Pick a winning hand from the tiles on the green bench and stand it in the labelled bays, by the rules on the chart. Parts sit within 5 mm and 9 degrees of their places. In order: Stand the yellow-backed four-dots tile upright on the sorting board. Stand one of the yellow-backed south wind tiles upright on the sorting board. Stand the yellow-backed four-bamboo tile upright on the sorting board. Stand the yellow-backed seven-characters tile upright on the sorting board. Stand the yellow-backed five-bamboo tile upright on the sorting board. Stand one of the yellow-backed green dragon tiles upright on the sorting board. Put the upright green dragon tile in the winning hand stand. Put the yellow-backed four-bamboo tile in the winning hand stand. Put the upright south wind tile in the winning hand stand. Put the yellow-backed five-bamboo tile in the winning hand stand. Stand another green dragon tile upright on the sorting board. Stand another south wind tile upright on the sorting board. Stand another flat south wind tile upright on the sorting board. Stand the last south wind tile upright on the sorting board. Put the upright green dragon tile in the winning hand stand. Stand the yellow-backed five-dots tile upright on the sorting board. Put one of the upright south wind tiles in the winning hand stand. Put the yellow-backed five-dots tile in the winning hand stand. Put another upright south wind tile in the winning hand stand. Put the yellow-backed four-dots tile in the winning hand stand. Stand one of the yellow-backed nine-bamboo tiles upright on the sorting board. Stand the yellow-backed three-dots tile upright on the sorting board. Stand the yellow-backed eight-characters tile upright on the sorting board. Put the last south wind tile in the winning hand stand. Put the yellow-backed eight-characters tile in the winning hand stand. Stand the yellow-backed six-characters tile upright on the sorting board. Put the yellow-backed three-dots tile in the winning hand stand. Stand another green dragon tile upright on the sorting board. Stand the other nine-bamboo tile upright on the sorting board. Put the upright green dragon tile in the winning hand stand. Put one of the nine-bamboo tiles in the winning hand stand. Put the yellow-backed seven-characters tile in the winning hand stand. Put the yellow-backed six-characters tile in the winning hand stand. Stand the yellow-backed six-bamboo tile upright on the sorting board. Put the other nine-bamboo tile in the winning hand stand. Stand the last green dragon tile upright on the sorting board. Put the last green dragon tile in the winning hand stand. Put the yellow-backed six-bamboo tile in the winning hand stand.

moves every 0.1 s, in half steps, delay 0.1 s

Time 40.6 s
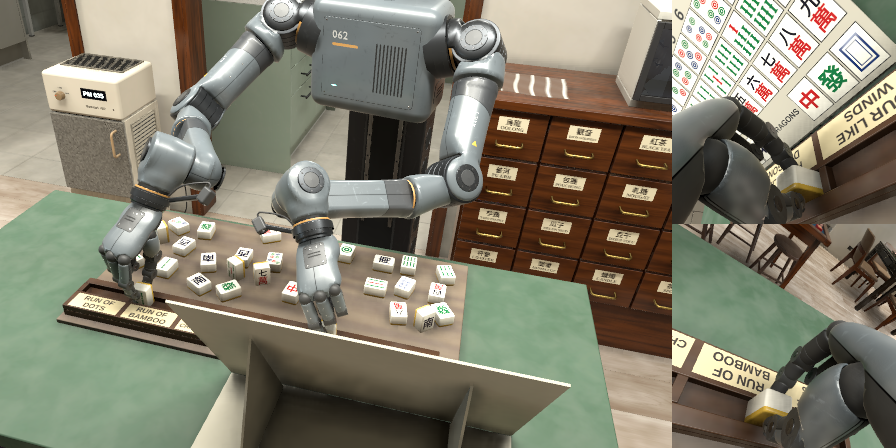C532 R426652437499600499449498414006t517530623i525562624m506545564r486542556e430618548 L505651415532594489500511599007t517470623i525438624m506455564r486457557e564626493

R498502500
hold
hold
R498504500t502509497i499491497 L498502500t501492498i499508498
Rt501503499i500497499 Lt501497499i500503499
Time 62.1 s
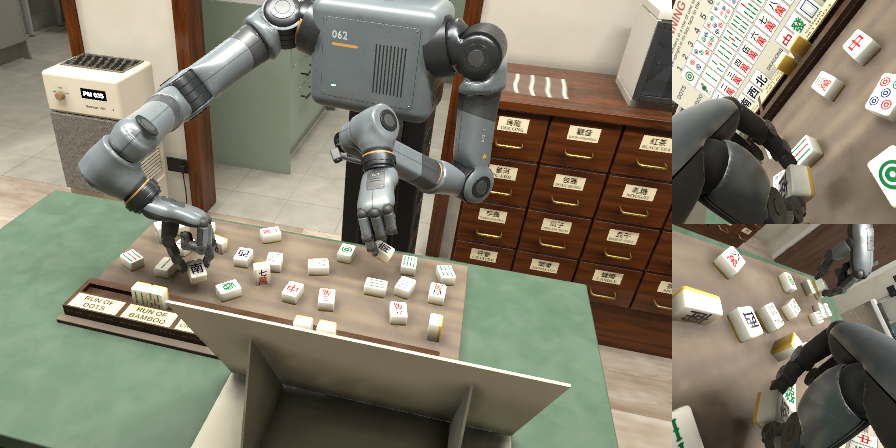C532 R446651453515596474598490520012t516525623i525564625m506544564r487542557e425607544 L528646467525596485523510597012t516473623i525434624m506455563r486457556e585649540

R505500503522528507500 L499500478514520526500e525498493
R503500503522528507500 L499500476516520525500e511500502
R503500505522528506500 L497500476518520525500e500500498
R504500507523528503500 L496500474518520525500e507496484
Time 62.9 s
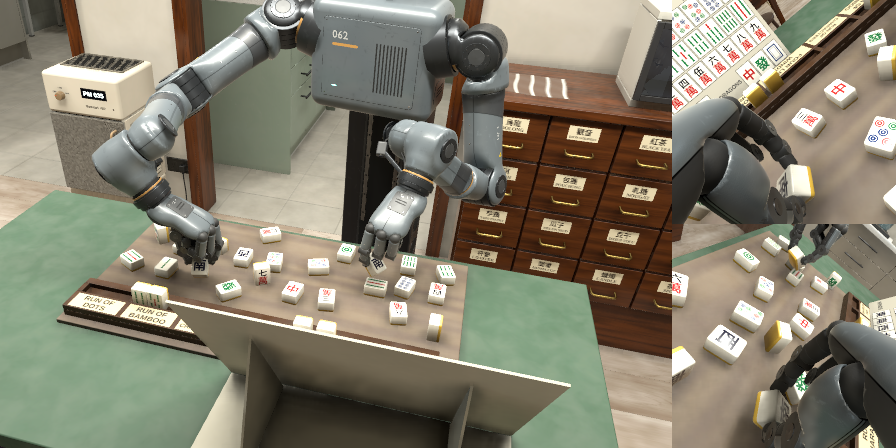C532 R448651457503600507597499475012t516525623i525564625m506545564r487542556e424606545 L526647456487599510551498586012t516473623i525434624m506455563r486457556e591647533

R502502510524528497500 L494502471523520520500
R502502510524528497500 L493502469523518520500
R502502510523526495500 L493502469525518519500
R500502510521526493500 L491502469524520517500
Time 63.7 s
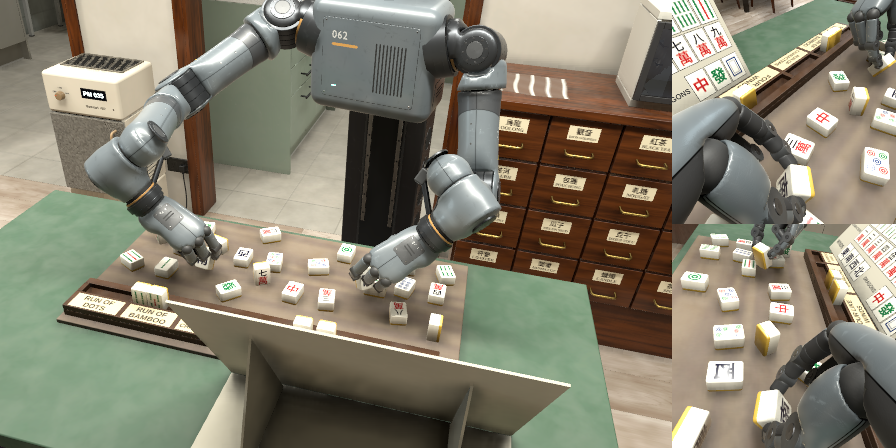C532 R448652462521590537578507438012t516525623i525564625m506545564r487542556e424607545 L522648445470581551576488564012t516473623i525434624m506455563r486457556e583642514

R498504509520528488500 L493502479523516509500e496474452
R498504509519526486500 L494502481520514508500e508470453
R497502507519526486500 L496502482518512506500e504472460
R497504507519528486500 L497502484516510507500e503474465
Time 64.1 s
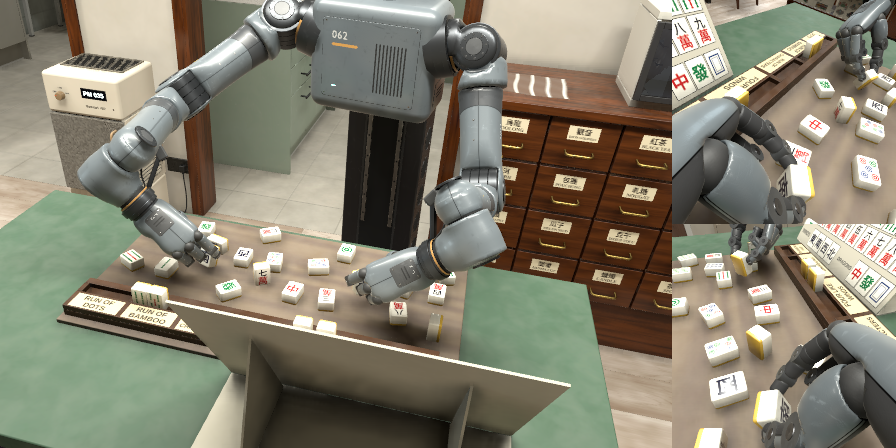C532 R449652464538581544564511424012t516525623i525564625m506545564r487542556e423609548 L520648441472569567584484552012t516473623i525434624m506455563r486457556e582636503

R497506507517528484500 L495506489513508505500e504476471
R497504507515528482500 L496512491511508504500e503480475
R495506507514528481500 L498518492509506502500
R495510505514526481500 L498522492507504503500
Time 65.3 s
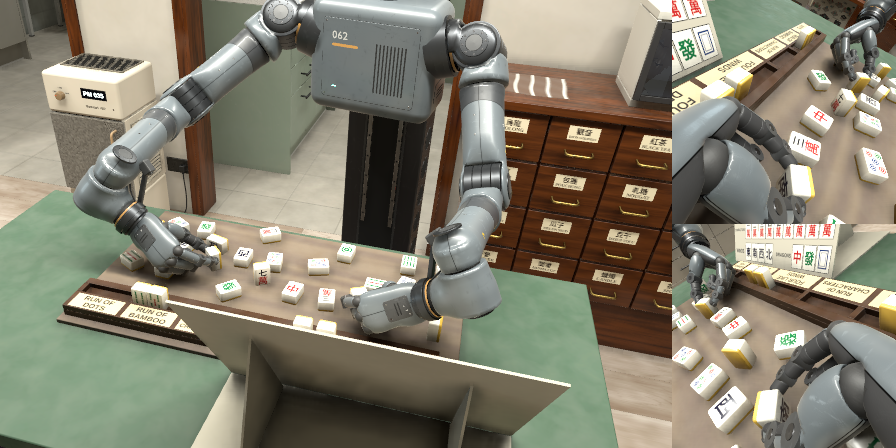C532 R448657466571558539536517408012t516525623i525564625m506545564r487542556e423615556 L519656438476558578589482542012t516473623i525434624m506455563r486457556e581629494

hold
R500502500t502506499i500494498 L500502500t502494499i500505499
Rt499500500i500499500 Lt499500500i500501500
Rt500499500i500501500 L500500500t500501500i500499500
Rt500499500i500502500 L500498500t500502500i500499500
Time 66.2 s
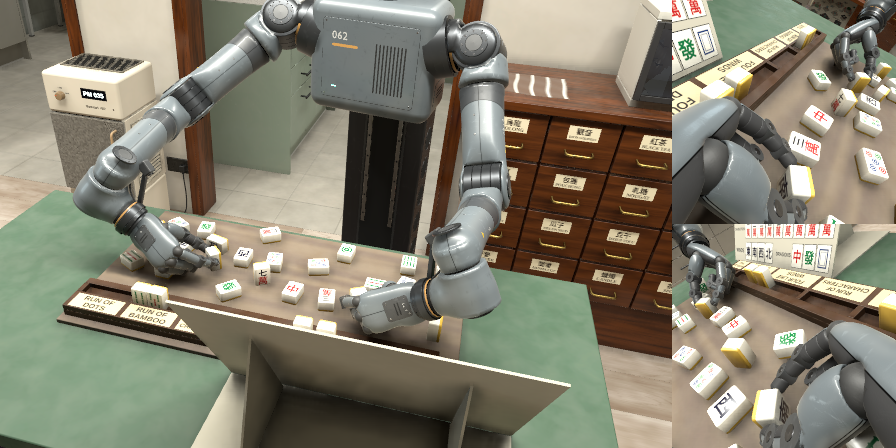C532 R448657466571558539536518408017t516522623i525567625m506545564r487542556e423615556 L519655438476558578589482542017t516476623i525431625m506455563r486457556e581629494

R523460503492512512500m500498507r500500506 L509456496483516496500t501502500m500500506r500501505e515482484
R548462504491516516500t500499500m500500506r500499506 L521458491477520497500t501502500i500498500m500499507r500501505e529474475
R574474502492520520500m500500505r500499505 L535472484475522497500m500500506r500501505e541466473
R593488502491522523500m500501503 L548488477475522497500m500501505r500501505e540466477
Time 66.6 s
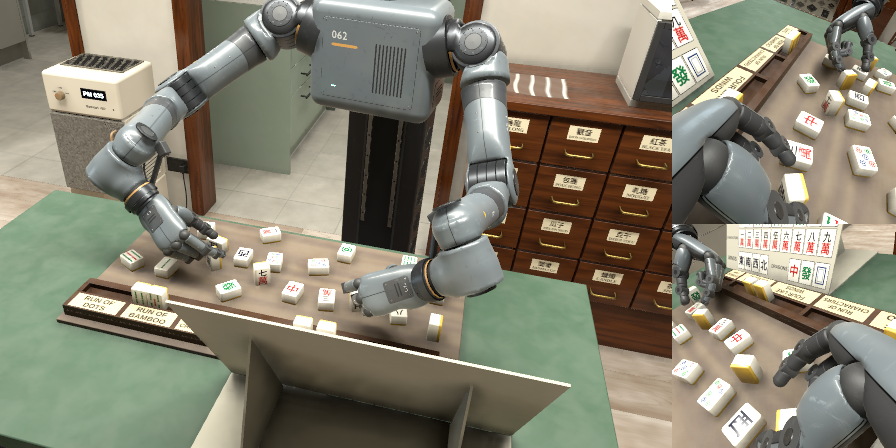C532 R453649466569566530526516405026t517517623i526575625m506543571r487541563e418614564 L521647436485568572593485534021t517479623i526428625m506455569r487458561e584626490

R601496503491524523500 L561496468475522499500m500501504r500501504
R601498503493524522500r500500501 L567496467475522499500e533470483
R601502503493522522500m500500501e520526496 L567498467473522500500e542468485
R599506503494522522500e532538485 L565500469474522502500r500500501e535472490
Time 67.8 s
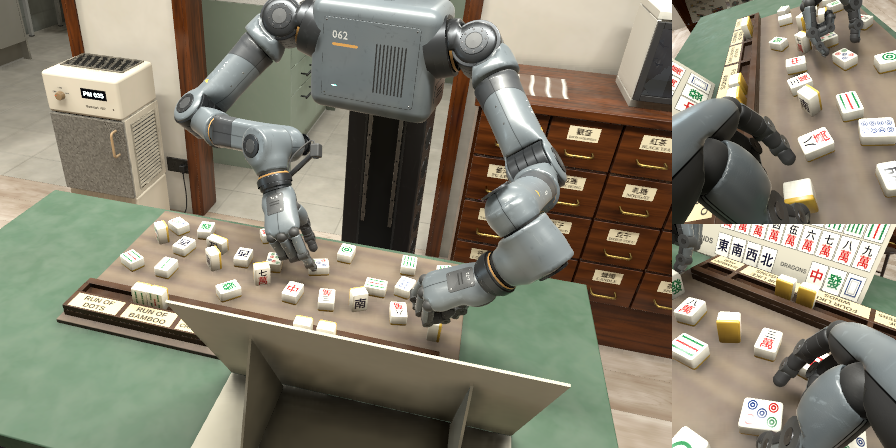C532 R496654467546589501487508401027t517516623i526576625m506544575r487540567e428626565 L549648422505594533600495499022t517480623i526427625m506456575r487460567e600615486

hold
R500502500t500503500i500497500 L500502502t500498500i500502500
R500512500t500508500i499492500 L500514502t500492500i499508500
R500524500t500506500i499494500 L500526502502502500500t500489500i499511500
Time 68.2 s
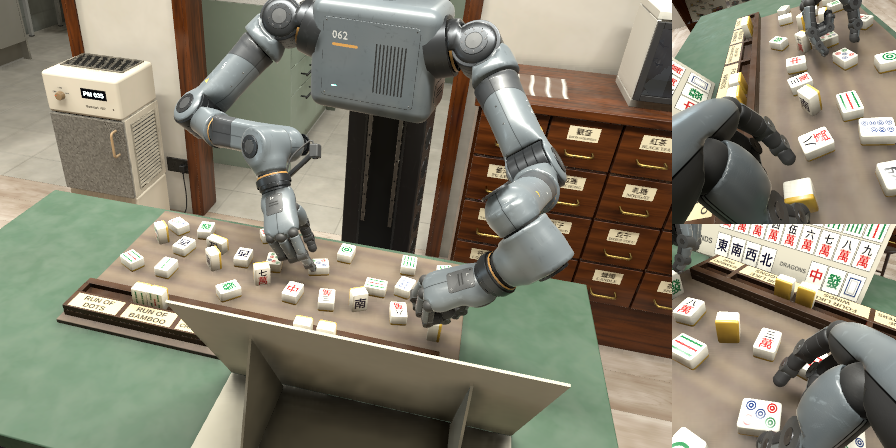C532 R496654466546589501487508401026t517517623i526575625m506544575r487540567e428626565 L549648422505594533600495500021t517480623i526428625m506456575r487460567e600615486

R500526500500500498500t501505499i500496499m500500499r500500499 L500528500t500498500i500503500
R500518500t500501500i500498500m500500499r500500501 L500522498t501496499i500504499m500500499r500500499
R500510500t500503500i500496500m500501500r500500501 L500512500t501491498i500508497m500500497r500500497
Rm500500501r500500501 Lt501487497i499513496
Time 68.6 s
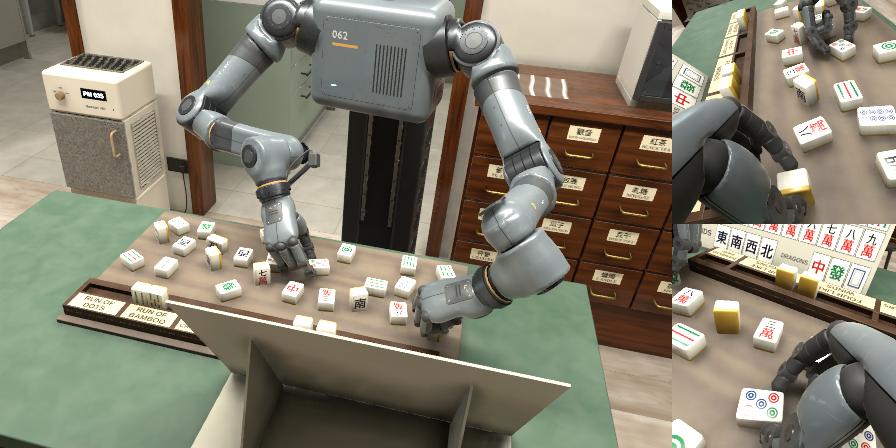C532 R496659466547588501488508401016t517524623i525568624m506544575r487540566e428627567 L549654422505594534600495499010t517473623i525435625m506456575r487460567e599616486

Rt500504500i500496500 Lm500500497r500500497
Rt500502500r500500499 L500498500i499510497m500500497r500500497
Rt501507499i500493498m500500497r500500497 L500482500500496500500t502489497m500500497r500500497
R500498500500500502500t501511497i499489496 L500464500500490500500i499510497m500500497r500500497
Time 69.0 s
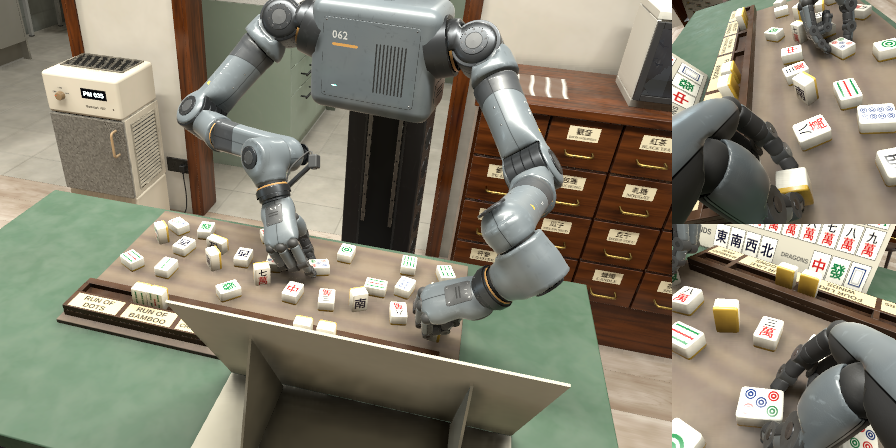C532 R496659466547588501488508401014t517525624i525566625m506544575r487540567e429627567 L549654423505594534600495499006t516470623i525438624m506456571r487460563e599616486

R500478502499500506500t501512497i499488496m500500497r500500497 L498456500500482500500m500500497r500500497
R502456502499500515500t502514497i499488497m500500497r500500497 L496458499500476500500
R500446502497502525500i499488497m500500497r500500497 L491476498500470500500m500500497r500499497
R497448507497502533500t503513497m500500497r500500497 L487492495500464500500
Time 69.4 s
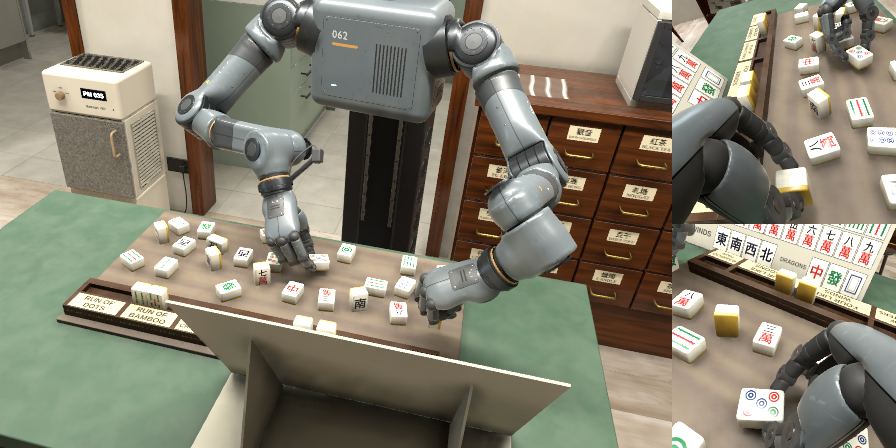C532 R496655466542591501487507401012t516526623i525565625m506544572r487540563e428626564 L548646422501594534599495511006t516469623i525438624m506456567r487460559e602616487

R494466510497502535500i499487496m500500497r500500497 L482500494500464500500
R488486511497502535500 L478500493500464500500m500499498r500499499
R481496514498502537500m500500497r500501497 L474500493500462502500
R477498517498502537500 L470500492500462502500
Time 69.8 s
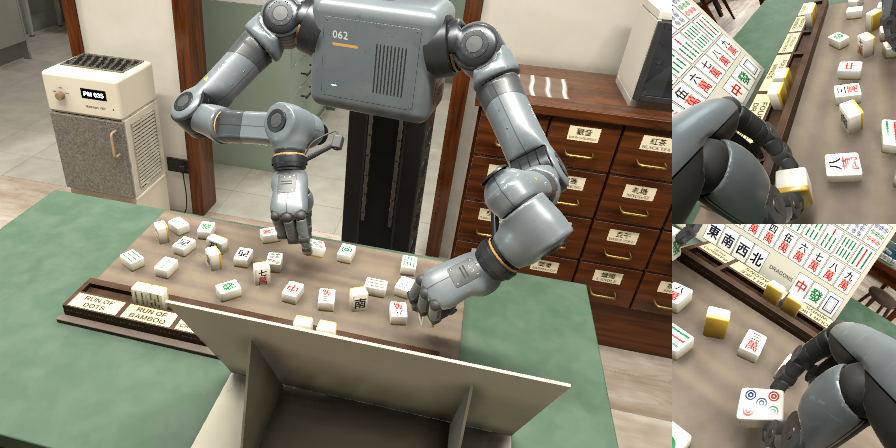C532 R494648468517599498484501401011t516526623i525565625m506544568r487540560e428622557 L544645421492594534592494538006t516469623i525438624m506456565r487458557e604620491

R474498522498502537500m500500497e491480486 L463500492498464500500
R468498523498502537500r500501499e487478488 L461500490498464500500
R462498525498502537500 L459500489500464500500
R459500529498502537500m500501499r500501499 L457500489500464500500
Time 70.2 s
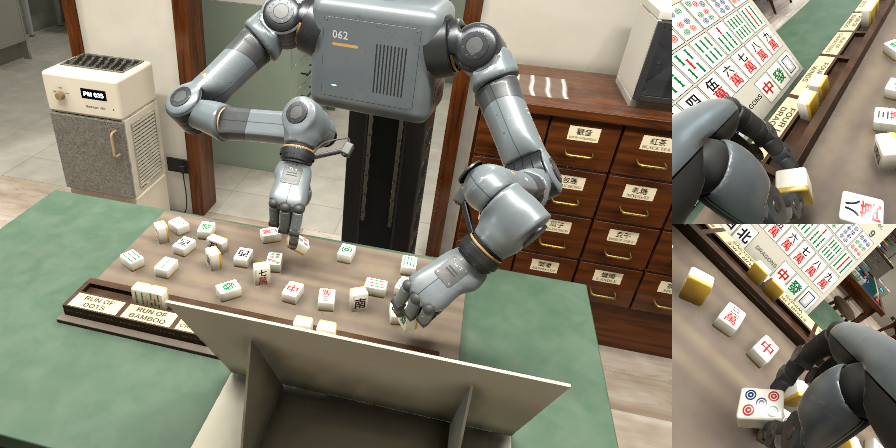C532 R487647472488599496483494402011t516526623i525565625m506544565r487542557e426618554 L537645418482594530578495563006t516469623i525438624m506455563r487458557e603624495

R457500530500502537500 L457498489498464500500
R457500530500504537500 L459500490498464500500
R461500527498504537500 L461500490500462500500t504489497i499511496r500499500
R462502525500502537500 L463500492500462500500
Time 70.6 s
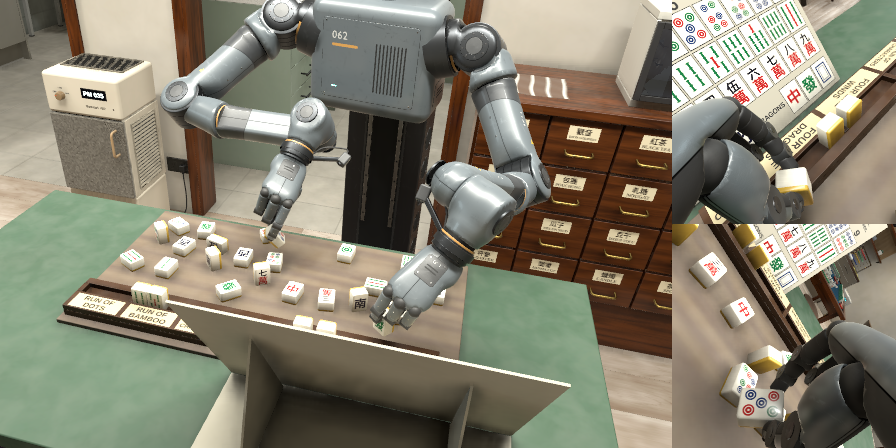C532 R476647479461592495484488402012t516526623i525565625m506545564r486542557e423615555 L527645416475594523558495582006t516469623i525438624m506455563r487458557e599627496

R466502524500502537500 L466498493498464500500
R470504523500502537500e497486488 L470500494500464498500
R473506518500502537500 L474502495500462498500
R479512515500502537500 L479504496500464500500
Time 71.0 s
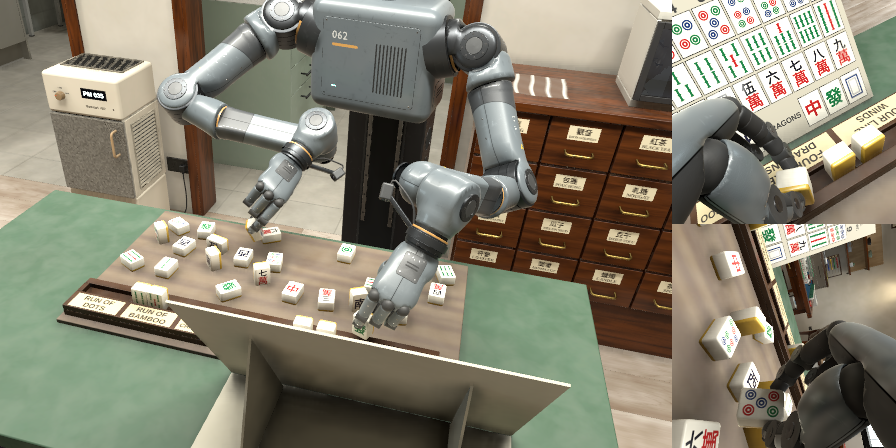C532 R468647484437577494487482402012t516526623i525565625m506545564r486542557e422612554 L519645414469594516532495595007t517470623i525438624m506455563r486457557e593630497

R486520511500504537500 L483510498500468500500
R490526508500502537500e528540504 L487512499498472500500
R493524506501502533500e532558524 L492510500498480500500
R497516507501502524500e528550525 L496504501500488500500
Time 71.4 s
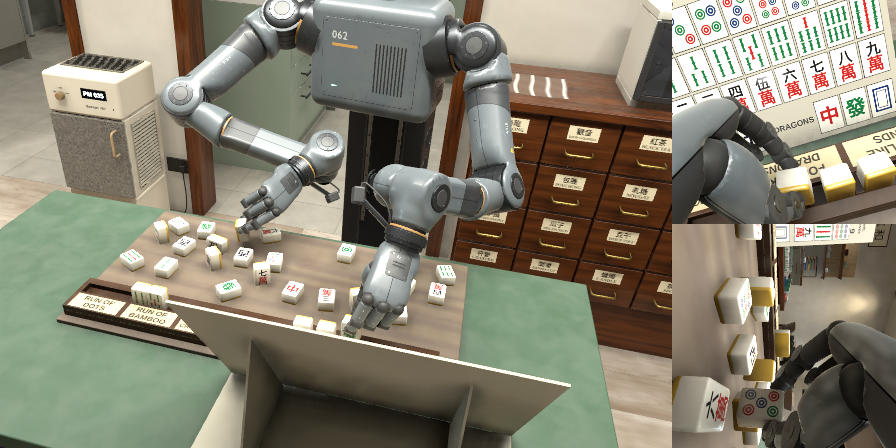C532 R463650487417556495491478403012t516526623i525565625m506545564r486542557e425616552 L515646412466594507507495600007t517470623i525438624m506455563r486457557e588633499

R499508504e515526513 L498502500
R500502500499500504500e505508505
Re502500500
R500500500
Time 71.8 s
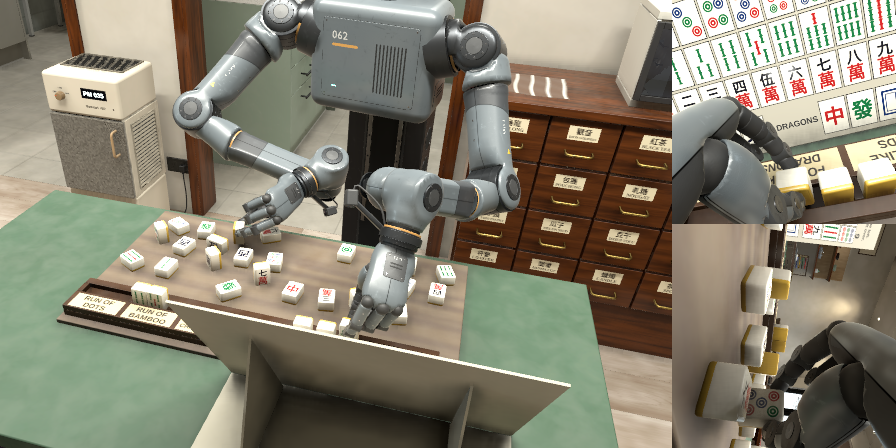C532 R463652487411546496493478403012t516526623i525565625m506545564r486542557e429622555 L515647412466594505502495600007t517470623i525438624m506455563r486457557e587633500

R500502502 L498500502
R498506502495500497500 L495502503500496498500
R499512504490502494500e502514520 L491504506500492498500
R499510504e507518521 L493508504
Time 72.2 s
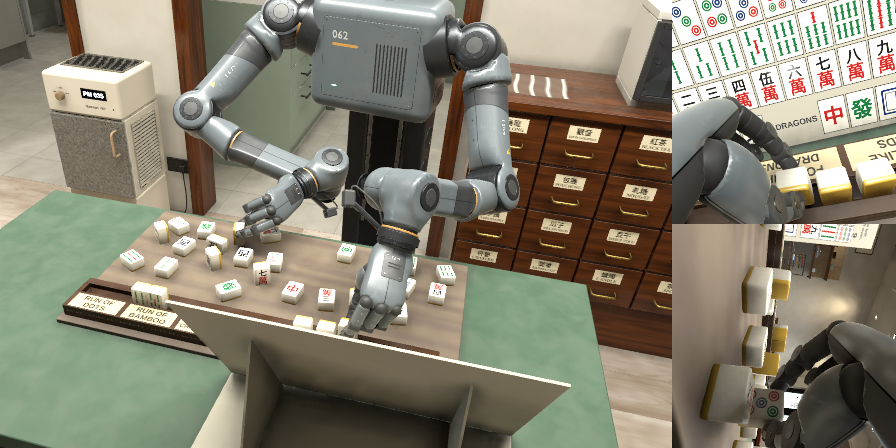C532 R463653488412547495492475403012t516526623i525565625m506545564r486542557e429622556 L514648413466594505500495600007t517470623i525438624m506455563r486457557e586634500

R500506502498500498500t504512497e505514515 L497514503
R500504500e505512513 L498516500
R500504500e505512511 L498514500
Re503508505 L498510500
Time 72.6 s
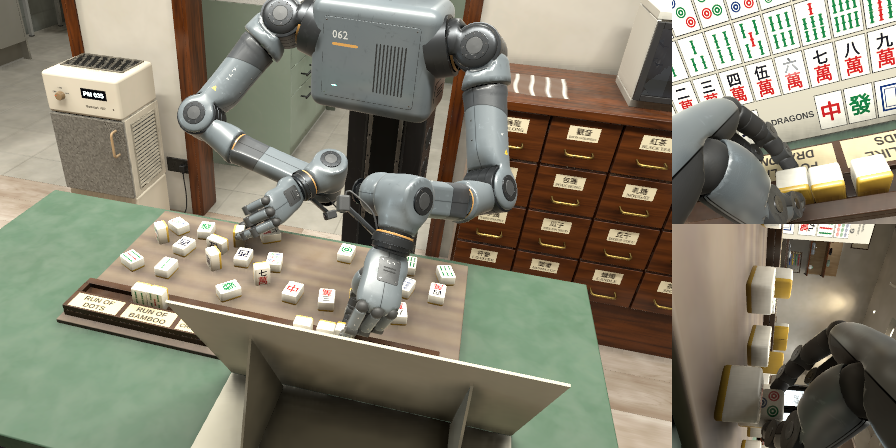C532 R463654488413548494491473404012t516526623i525565625m506545564r486542557e430626560 L513650413466594504499495600007t517470623i525438624m506455563r486457557e585634501

L498504500
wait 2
R500504500t502506499i500493498 Lt501494499i500505499
Rt500501500i500500501e506510511 L500504500t501500500i500501500
R500504500500500500500t500499500i500501500 L500502500t500501500i500499500
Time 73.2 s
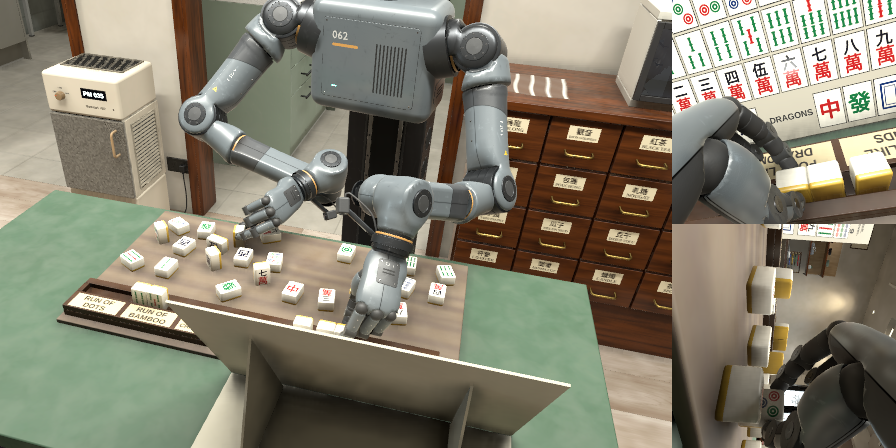C532 R463654488413548494492473404012t516526623i525565625m506545564r486542557e431627561 L513651413466594504499495600007t517470623i525438624m506455563r486457557e585635501

Rt500498500i500501500e507512513 Lt500502500i500499500
Rt501498500i500502499e507512515 Lt500502500i500498500
R498496500t501497500i500503500e505510515 L500498500t500503500i500497500
R498486502500494492500t501495500i501506500m500499504r500499504e498508527 L500486500t500506500i501493500m500501504r500502504
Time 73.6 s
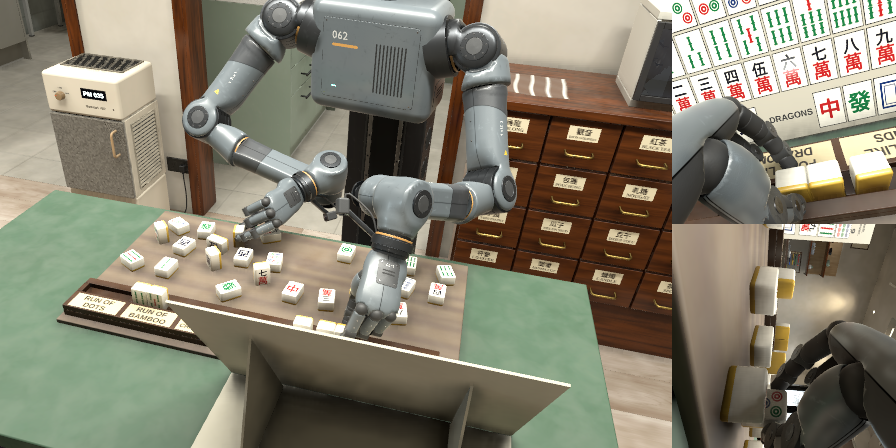C532 R463655488413548494491473404015t516524623i525567625m506545564r486542557e433630563 L513651413467594504499495600010t517472623i525436625m506455563r486457557e585635501

R498474502501486484500t500496500m500500506r500498506e489506541 L500476502498498500500t500506500m500500506r500502506
R497468503501480477500t500498500i500503500m500500506r500498507e480498551 L501472504500496500500m500500506r500502507
R495468503502476473500m500500506r500499505 L501474506500496500500t500503500i500498500m500500506r500501505
R495480503504474472500m500499505r500500504 L500484510500494500500m500500505r500501504
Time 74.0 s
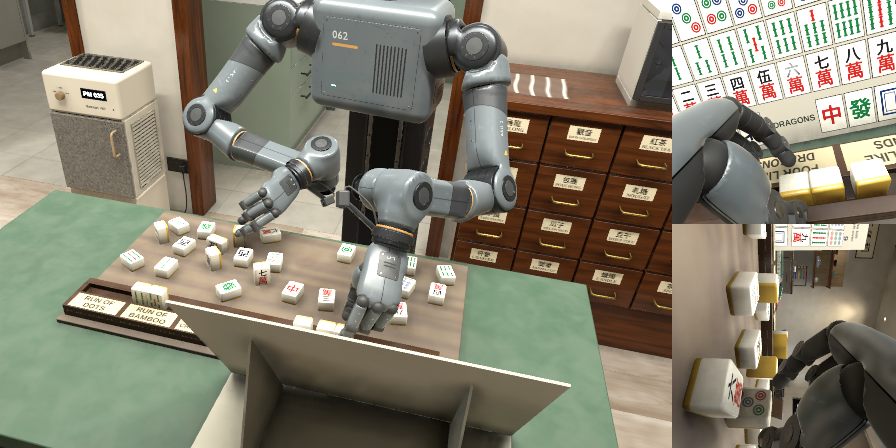C532 R462650488419558487497475403022t516520623i526573625m506545569r487540562e430631572 L513647414466594504497495600019t517478623i526429625m506455569r487459562e585634500

R496492501507474474500 L503496514500492500500m500501504
R496496501507472476500m500500502r500500502 L504500518500492500500
R494498501507472476500 L504500520500490500500r500500501
R494498501509470477500 L505500523500488500500m500500501
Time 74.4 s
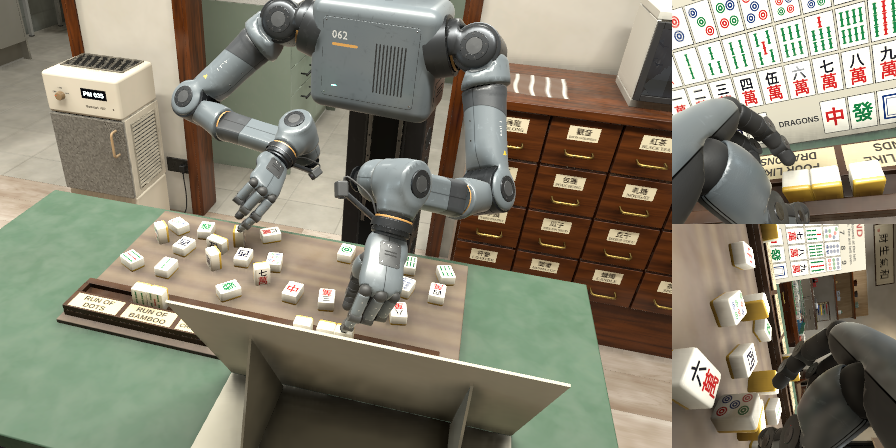C532 R462648488437573476512478403022t516520623i526573625m506544574r487540566e422623582 L513645416466594501492495600020t517479623i526428625m506456574r487460566e585635502

R494498501510468479500 L506500525500486500500
R496498499510468481500 L508500529500486500500
R496498499511468483500 L509500533500484500500
R496498499511468485500 L510500535502484500500
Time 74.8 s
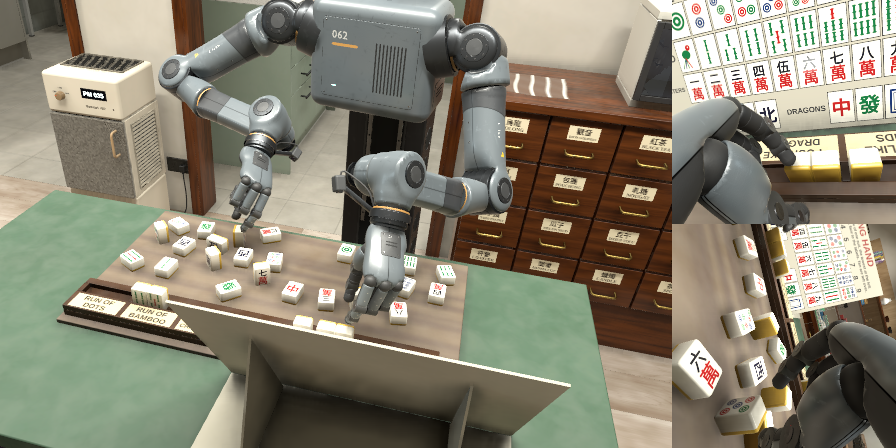C532 R461648488456584469532482407022t516520623i526573625m506544575r487540567e413611591 L515645422466594498482496598021t517479623i526428625m506456575r487460567e585638506

R494500499512466487500 L508500535502484500500
R496500499510464488500 L508500535500484500500
R496498499510464490500 L510500535500484500500
R496500499509464494500 L509502533500486500500
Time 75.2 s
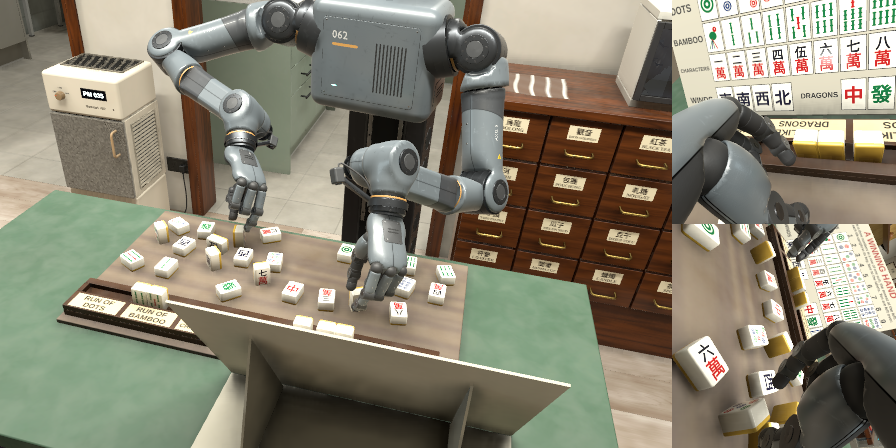C532 R461648487473590467553486417022t516520623i526573625m506544575r487540567e407597594 L517645430466594494469495595021t517479623i526428625m506456575r487460567e585641511

R495500497507464494500 L506500529500486500500
R495500497507464496500 L506500527502488500500
R496500499508462498500 L506500525502490500500
R498500498506462499500 L506504519500490500500
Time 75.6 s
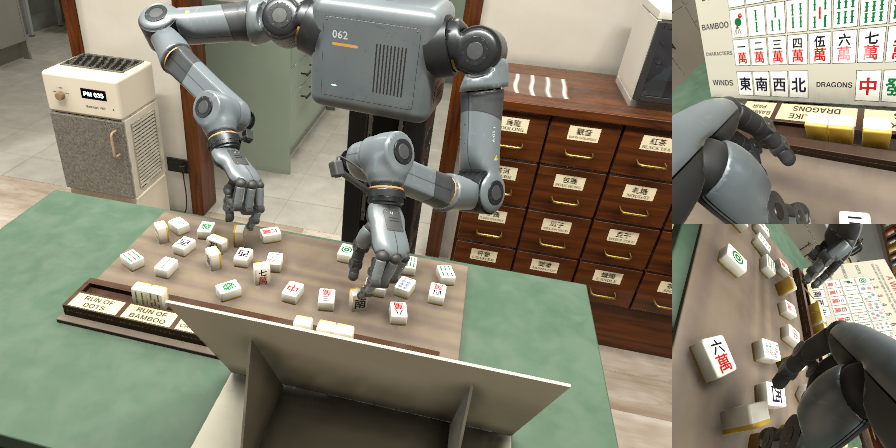C532 R461648487486593467574488434022t516520623i526573625m506544575r487540567e404583592 L519645436467594490459495591021t517479623i526428625m506456575r487460567e584643516

R498500498504464499500 L505506515500492500500
R500500500502464500500 L503510514500494500500e506502507
R500500502502462500500 L501514512500496500500
R500500502500462502500 L502510508
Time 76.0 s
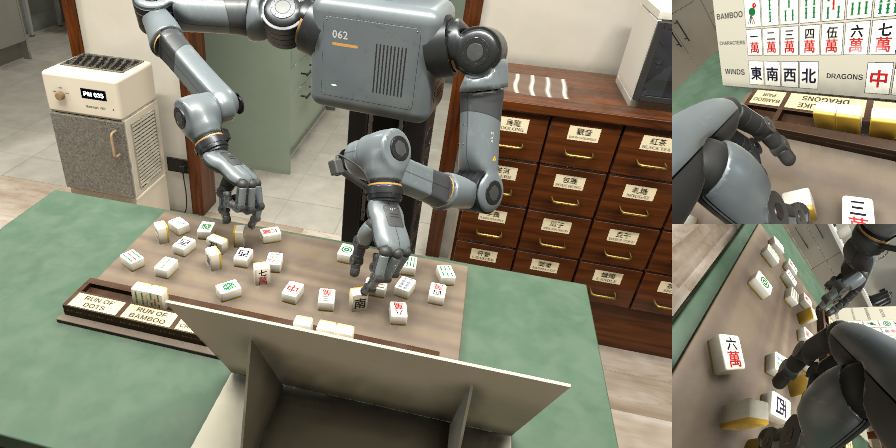C532 R461648487495594466589489457022t516520623i526573625m506544575r487540567e404573586 L520647440467594488454495588021t517479623i526428625m506456575r487460567e585644519

R502500502498464500500 L501506504500498500500
R502500502500478500500
hold
hold
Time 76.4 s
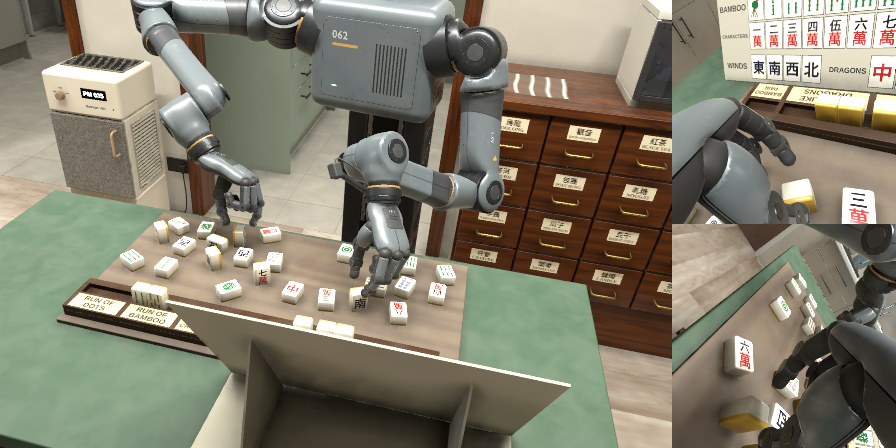C532 R461648487503594465597489479022t516520623i526573625m506544575r487540567e404573583 L520648441467594487452495588021t517479623i526428625m506456575r487460567e586645520

hold
R500516500t500505500i499493500 L500514502502498500500t500495500i500504500
R500530500500502498500t500511500i499488500 L500528502502496500500t500490500i499510500
R500528500t500511500i499491500e500506492 L500528502t500489500i499511500
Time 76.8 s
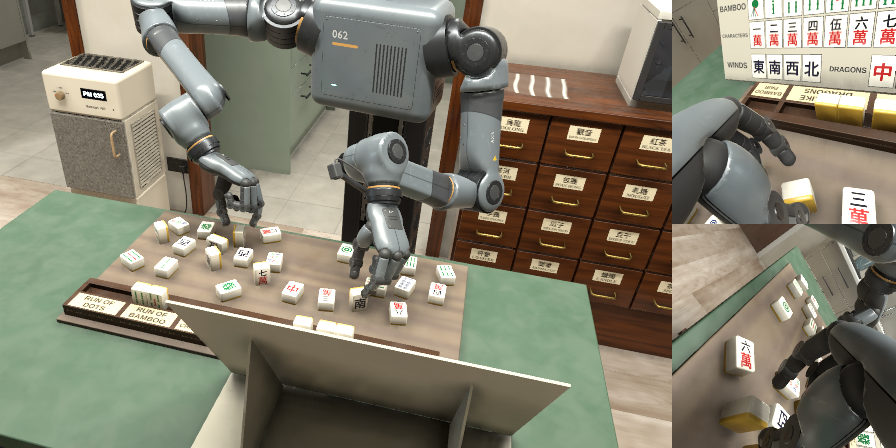C532 R461650487503594465597489479020t517521623i526572625m506544575r487540567e404574582 L520649441468594488452495587019t517479623i526429625m506456575r487460567e586645521

R500520500500502500500t500504500i499493499e501500494 L500520502t500498500i500502500m500500499
R500510500i500498499e500502498 L502512500t501495499i500505498m500500498r500500498
R500506500t501502499i499493498r500500499 Lt501491497i499509496m500500497r500500497
Rt501509498i499490497m500500497r500500497 Lt501489497i499510496m500500497
